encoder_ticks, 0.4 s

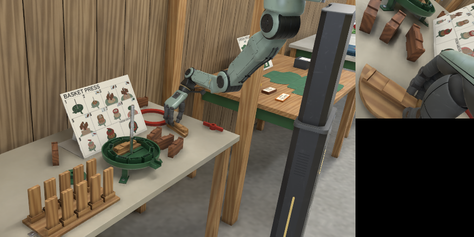R joints 37 34 48 35 -92 -106, 585 -233 39, 0 0 -100, 38 92 0, 20, tips 20 35 148, 30 74 150, 8 74 150, -13 49 73. Torso joints 733. Base. Camera -248 1508 930, 39 -83 -41, -89 -45 8
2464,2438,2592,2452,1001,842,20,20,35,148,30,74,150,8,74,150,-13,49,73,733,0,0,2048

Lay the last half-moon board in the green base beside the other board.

2454,2374,2790,2464,924,960,5,23,63,139,28,62,146,7,60,144,-14,50,68,733,0,0,2048
